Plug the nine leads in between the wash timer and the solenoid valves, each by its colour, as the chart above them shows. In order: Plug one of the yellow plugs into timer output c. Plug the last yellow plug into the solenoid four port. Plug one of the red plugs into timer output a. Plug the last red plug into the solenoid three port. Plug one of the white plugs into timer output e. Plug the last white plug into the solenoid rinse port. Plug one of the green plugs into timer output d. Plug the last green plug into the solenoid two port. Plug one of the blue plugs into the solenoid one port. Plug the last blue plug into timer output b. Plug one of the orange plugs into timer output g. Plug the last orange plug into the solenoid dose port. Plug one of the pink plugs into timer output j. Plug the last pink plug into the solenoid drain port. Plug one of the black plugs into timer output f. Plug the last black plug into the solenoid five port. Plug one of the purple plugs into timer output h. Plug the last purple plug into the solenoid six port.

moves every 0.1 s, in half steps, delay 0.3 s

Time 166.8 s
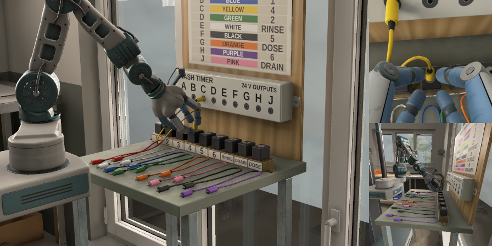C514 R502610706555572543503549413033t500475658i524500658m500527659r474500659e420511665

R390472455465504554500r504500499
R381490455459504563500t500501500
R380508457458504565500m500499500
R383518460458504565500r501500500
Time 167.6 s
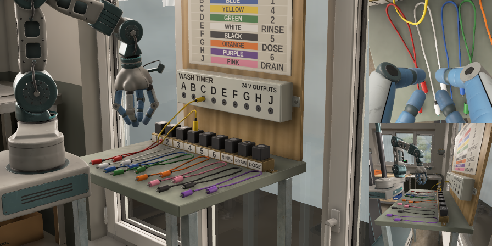C514 R458603688494600502481501402027t500477658i523500658m500523658r477500657e402508663

R438556479466504547500
R461544487475502534500
R480526493485500519500
R493512496e515516513
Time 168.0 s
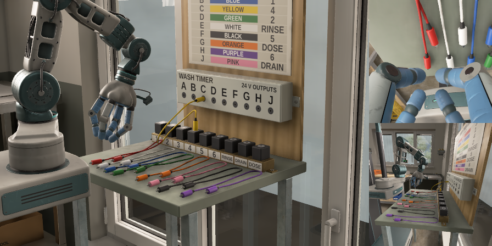C514 R437614681455586474485465408027t500477658i523500658m500523658r477500657e420512674

hold
hold
hold
hold
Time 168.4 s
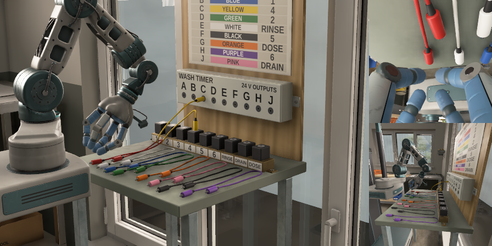C514 R433619679445577467490455411027t500477658i523500658m500523658r477500657e426515677

hold
R502506504497496506500
R503514508493492510500
R509524511489490515500
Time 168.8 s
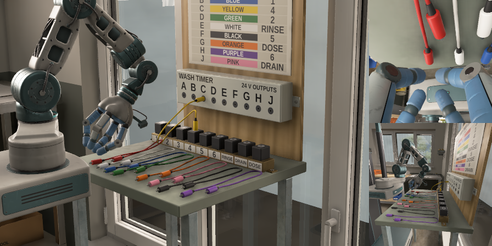C514 R433619679445577467490455411027t500477658i523500658m500523658r477500657e426516677

R511530512488490519500
R510530509491494516500
R509528505493498510500
R504522501
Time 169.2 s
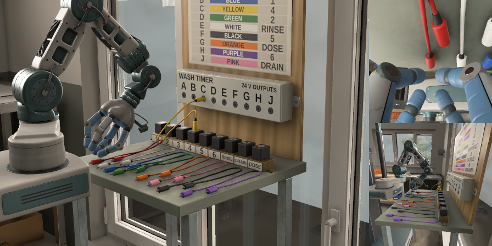C514 R434621680442572461497451413027t500477658i523500658m500523658r477500657e431519682

R501516501499500501500
hold
R500508500t500497501
Ri504500501
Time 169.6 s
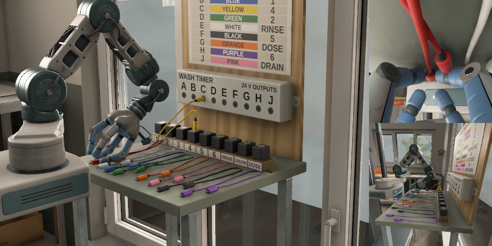C514 R435627681437564456504446416026t500478657i522500657m500523658r477500657e440527688

Rt500496501
Rt500495501i505500501
Rt500495502i505500502
Rt500497502i504500502m500495500r505500500
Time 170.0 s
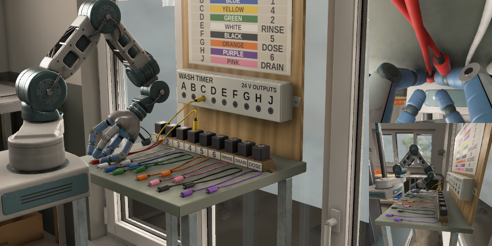C514 R435627682437564456504446416025t500479656i520500656m500523658r477500657e441527689

Ri503500502
Rt500497501m500495500r505500500
Rt500500501i499500500m500497498r503500498
Rt500506497i491500496m500489494r510500494
Rt500511495i483500491m500482490r517500490
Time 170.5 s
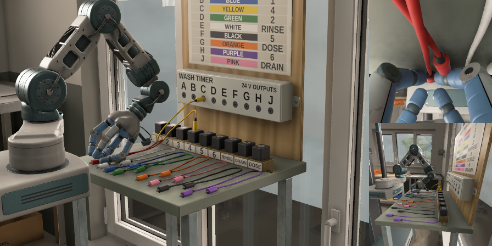C514 R435627682437564456504446416020t500480656i520500656m500519658r481500658e441527688

Rt500512494i481500490m500482490r518500490
Rm500488493r512500493
hold
Rt500510495
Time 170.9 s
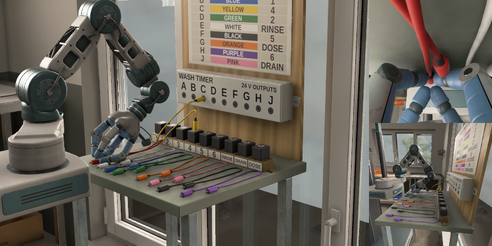C514 R435627682437564456504446416009t500482655i518500655m500510653r490500653e441527689

hold
hold
R500500500
R500494500
R501482499506498500500
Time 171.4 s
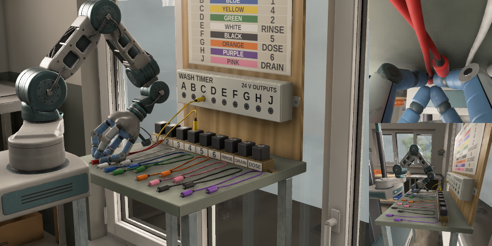C514 R435627682437564456504446416008t500482655i518500655m500509653r490500653e441527689

R503470500510494501500t500506497i489500494m500495497r505500497
R504460501520486499500t500502499i495500497m500501500r500500501
R510454504530476500500i494500498
R516448509541466499500r501500500
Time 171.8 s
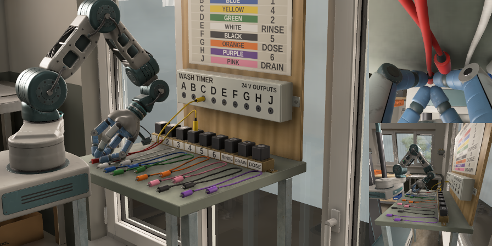C514 R435626682438565456504447415008t500482655i518500655m500509653r490500653e439526688

R523448513550458499500t500505498i491500496m500496498r504500498
R528450520554452497500t500507497i489500495m500494497r506500496
R534452525552448496500t500508496i487500493m500492495r508500495
R538452529549446493500t500509495i485500492m500490494r509500494
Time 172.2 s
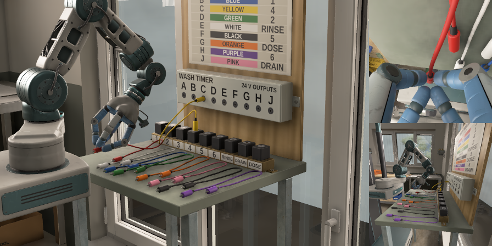C514 R438617683445574461519466408012t500481656i519500656m500512654r488500654e431517681

R543454533548442489500t500511495i483500491m500489494r511500494
R544458537545440486500t500511495m500488493r512500493
R545460540542440484500
R546464541537438482500i483500491
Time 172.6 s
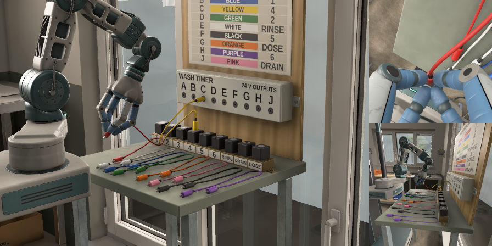C514 R445607688460588474552499414009t500481655i518500655m500510653r490500653e420510672

R546468541534436480500
R546474544533436478500
R546476547531436474500
R546476547527436470500
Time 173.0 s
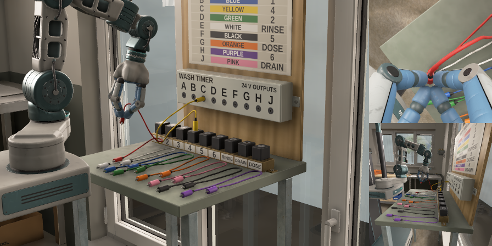C514 R455598697479597489584513448009t500482655i518500655m500509652r490500653e413508667

R544476547524436468500
R544480547519436466500
R541484547516436464500e483500495
R539488546512436460500
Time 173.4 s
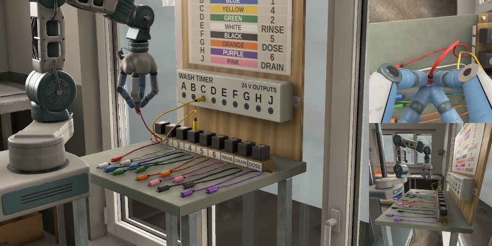C514 R466592708501600508600499500009t500482655i518500655m500509652r490500653e409508663

R535492545510438456500
R535494545506440454500
R532496545505440453500
R528498544502442450500
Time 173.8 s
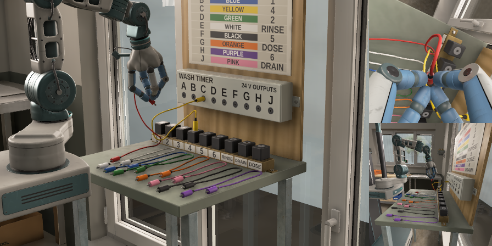C514 R475589719520595523586471543009t500482655i518500655m500509652r490500653e406508662

R525502538499446448500
R522508536494448446500
R517512534493450445500
R516514530492458449500
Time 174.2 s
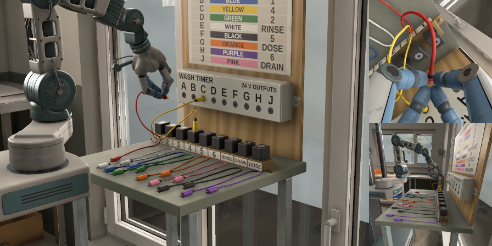C514 R482588728536586536552449569009t500482655i518500655m500509652r490500653e406508661

R516514527492468458500
R515512522494480471500
R515510519496488483500
R512506511497494492500
